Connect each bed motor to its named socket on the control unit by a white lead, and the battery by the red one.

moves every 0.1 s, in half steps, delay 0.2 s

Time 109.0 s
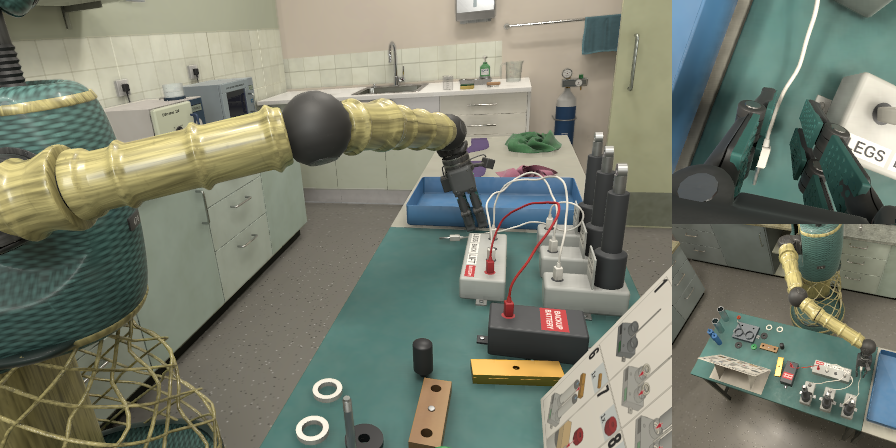C522 R571614531526597494478500402026e484533441

R475496508507502531514
R477498508506502527500
R484496504504500522500
R488498503504500516503
R490498503503502512500
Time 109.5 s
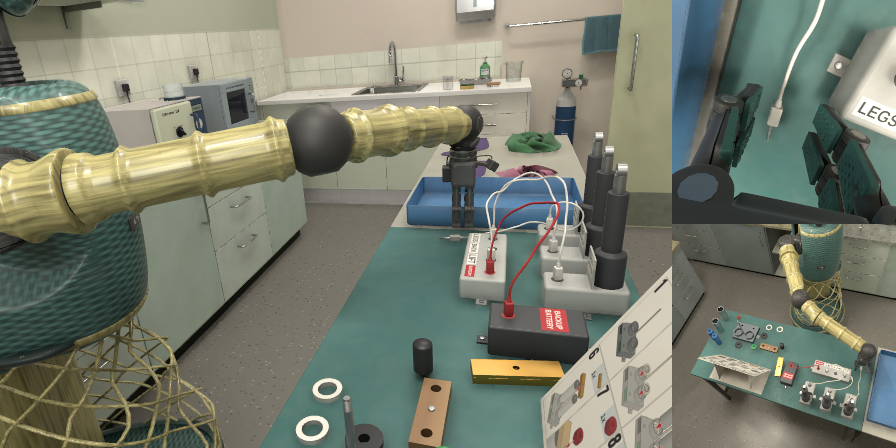C522 R564612533497600501477500403051e484539444

hold
hold
hold
R508520501500498500471
R514540503
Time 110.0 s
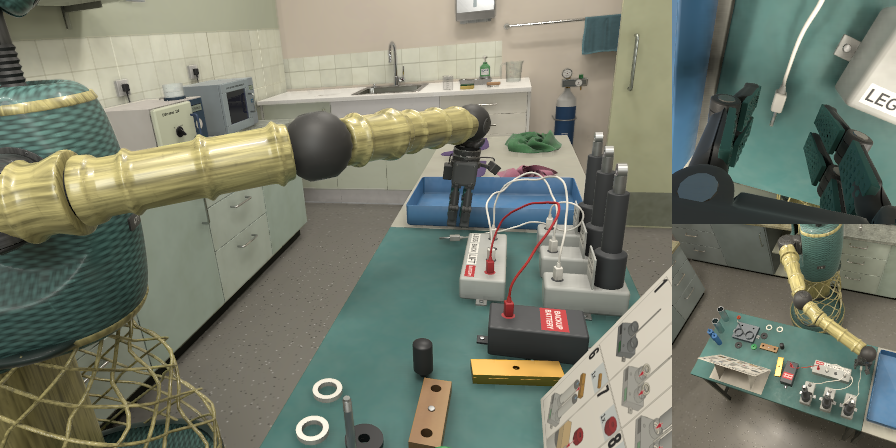C522 R562611533488599503477500403054e484541447

R514552505
R512548503
R506536503
R502528500
R500514500
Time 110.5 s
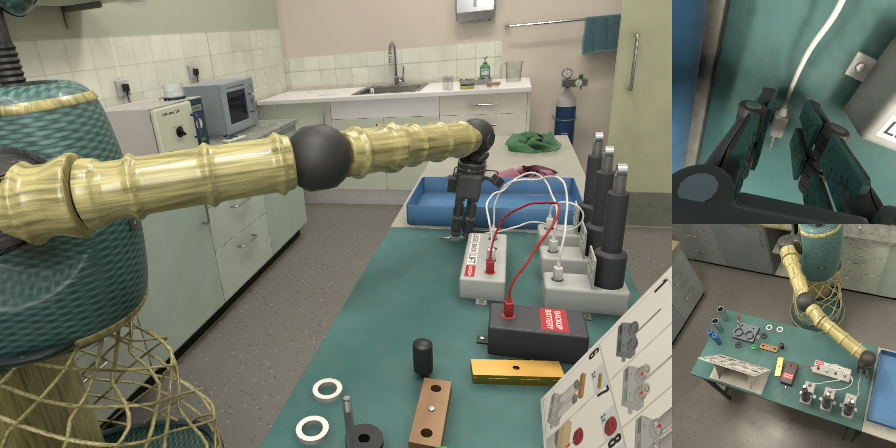C522 R565621534488599503478500403025e483548452

hold
R500506500500500500475
hold
hold
R500504500
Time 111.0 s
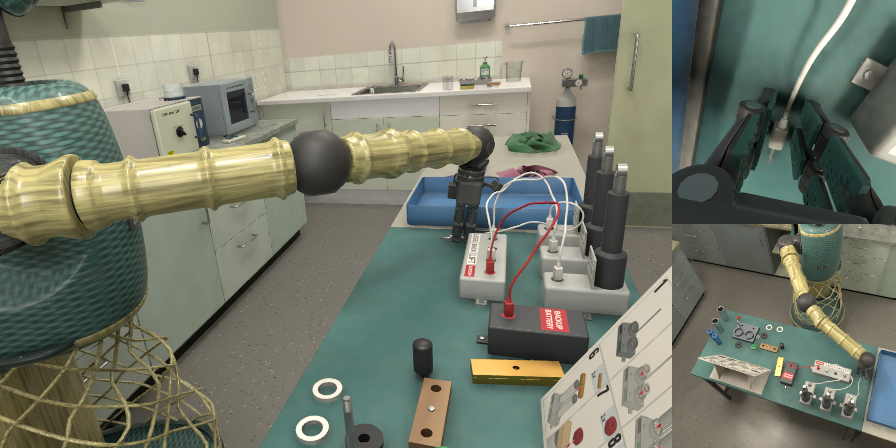C522 R565624534489599503477500403018e483550453

hold
hold
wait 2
R500482500
R502456500500500498500
R508430501497502490500
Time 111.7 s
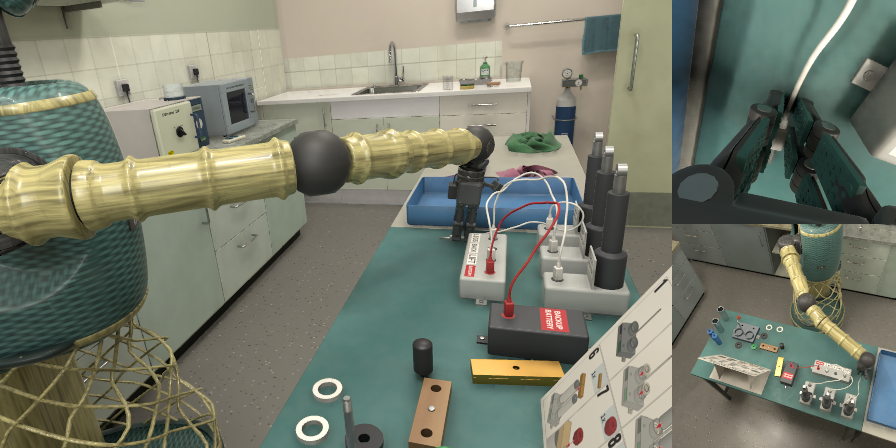C522 R565624534488599503477500403012e483550453

R512416503494502479500
R516416505493502471500
R516422505491502467500
R520424504491502467500
R522426504491502467500
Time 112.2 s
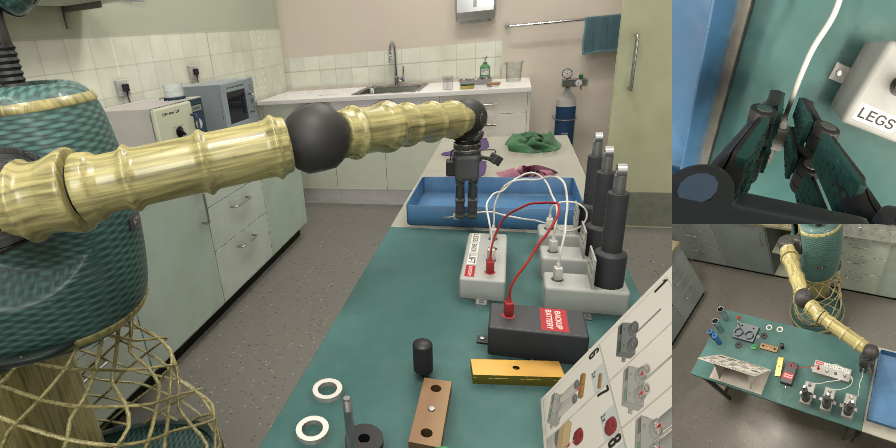C522 R568607535502600499476500403012e483536449

R524428506491502467500
R524428506491502465500
R524430504491502465500
R524432502491502467500
R522436502491502467500
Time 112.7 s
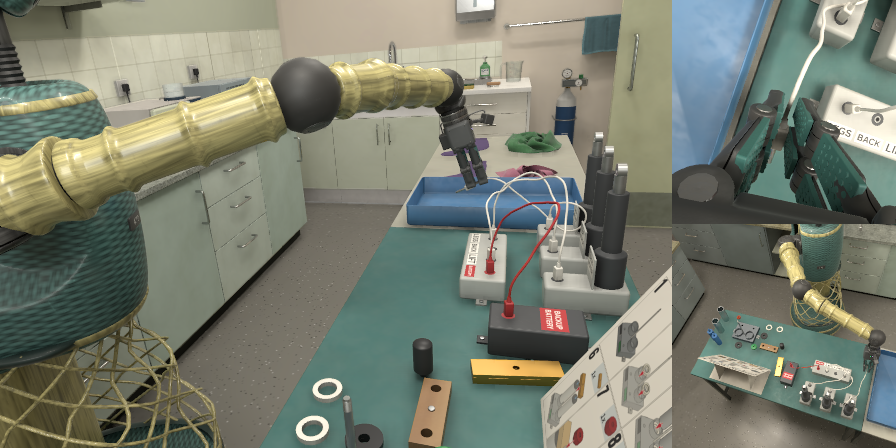C522 R574587536533594491474500403012e481519447

R522438502491502467500
R518442502491502471500
R516448500492502477500
R514458499495500485500
R510468497499500494500
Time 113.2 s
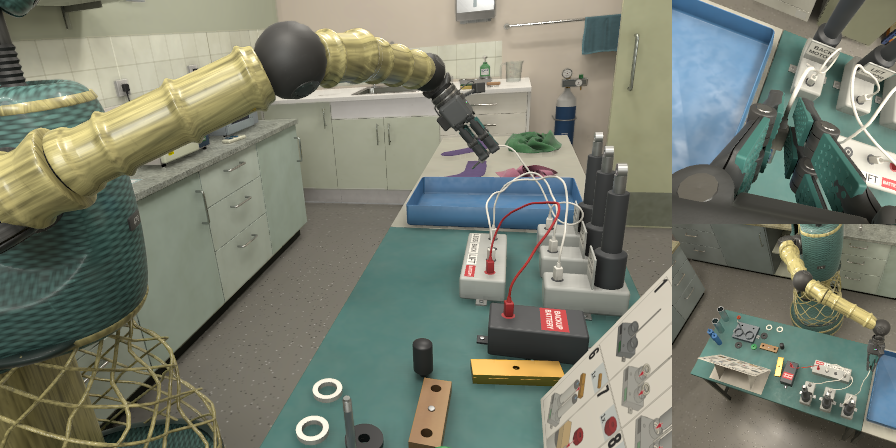C522 R580570537559579483472500404012e476506449

R504482496
hold
hold
R487492491498500496500
R474488479497498492500
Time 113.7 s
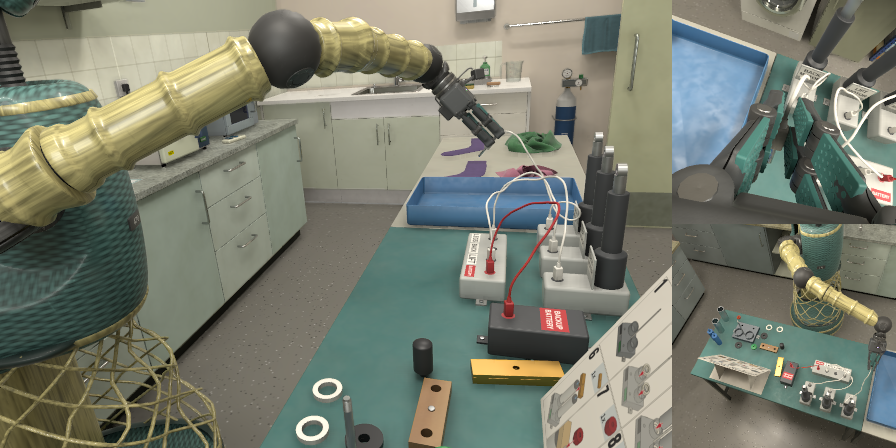C522 R582563536564574482472500404012e475503450

R459504466496494484500
R450532457492492475500
R446554451493492471500e487456451
R447562445493492471500
R453564441492492473500
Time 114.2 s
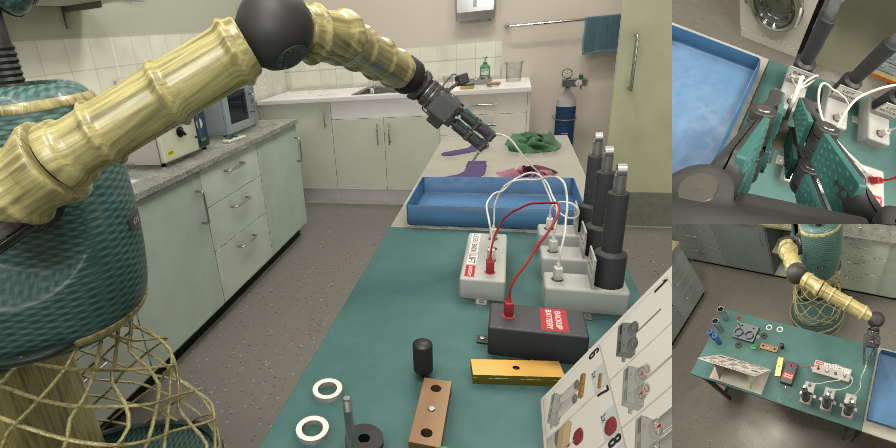C522 R574565529574565482476500403012e473494440

R460568438492492473500
R468568433495492469500
R478564432495492467500
R490560435495492467500
R502554438495492469500
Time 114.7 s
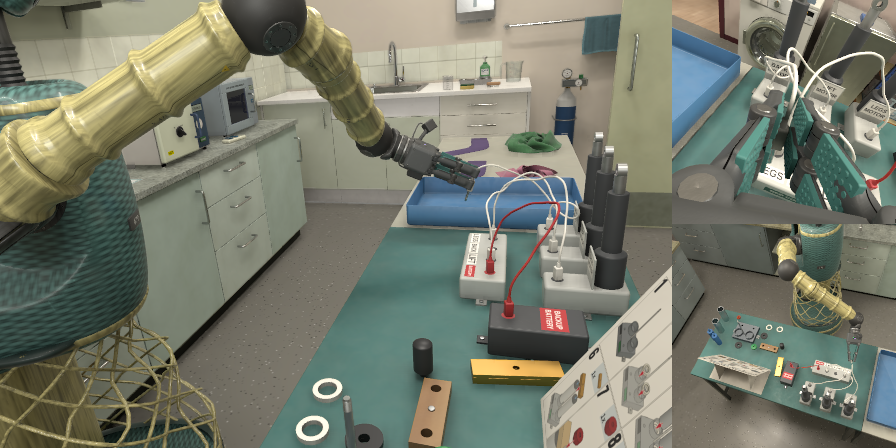C522 R562582513590540486484500401012e472490430

R515546449495492471500
R524534460496494476500
R529522475499496486500
R527512487
R517504494
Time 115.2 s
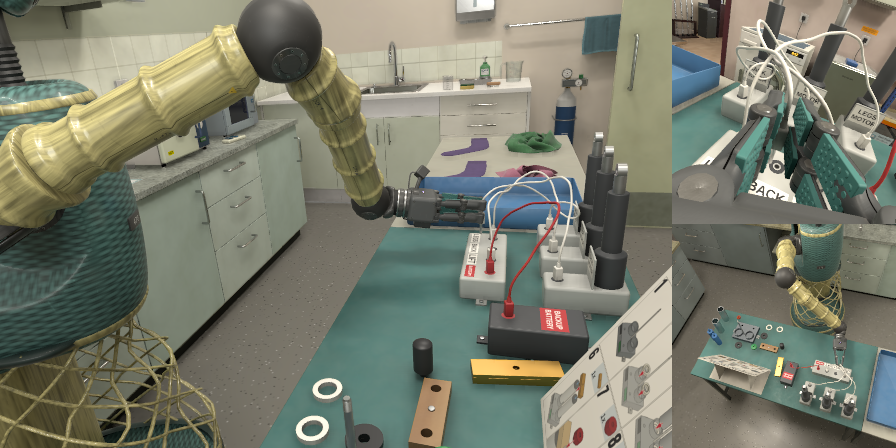C522 R564596498599514492492500400012e477500425

hold
hold
hold
hold
R500508498500502504500
R499518494499502508500
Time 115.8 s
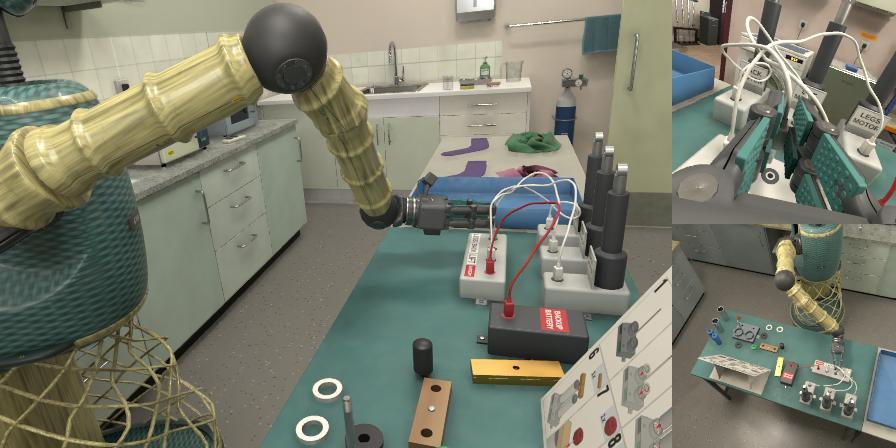C522 R568598496599512493493500400012e478502424

R499518492501500508500
R501514492501500506500
R502512496500500504500e500500502
R504510500
R504506500
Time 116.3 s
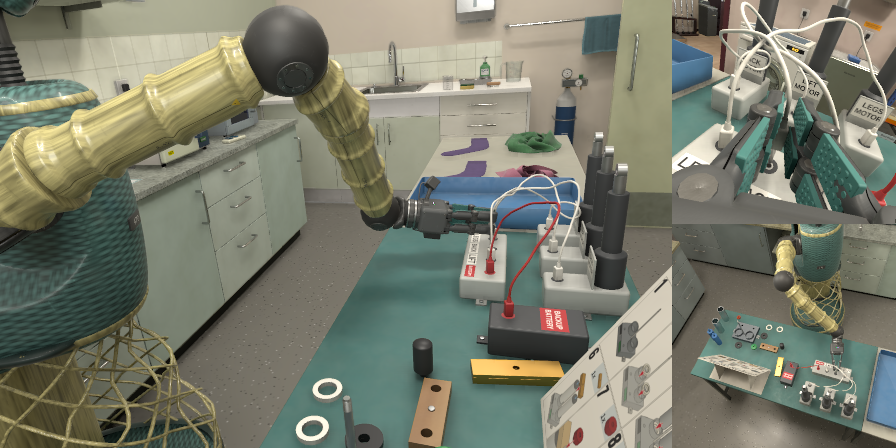C522 R568601494598517492492500400012e478503423

R502504498
R500506500
R500506502
R500506500
R500506500
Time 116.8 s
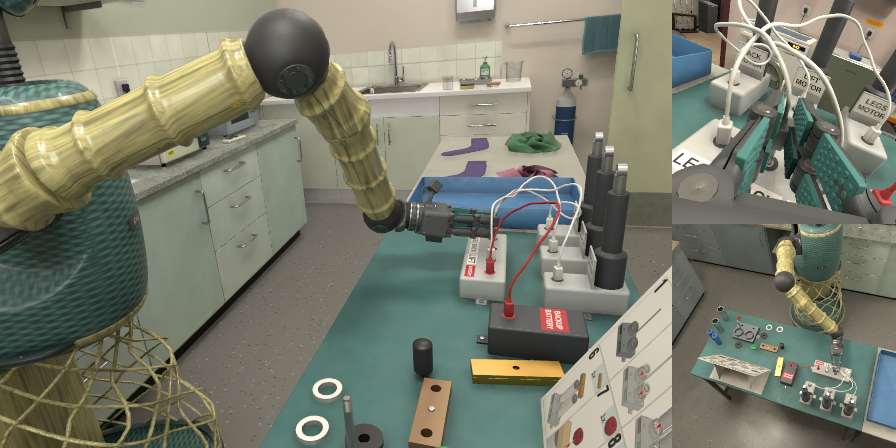C522 R569603494598518492492500400012e479504424

hold
hold
hold
R500512500
R500524500
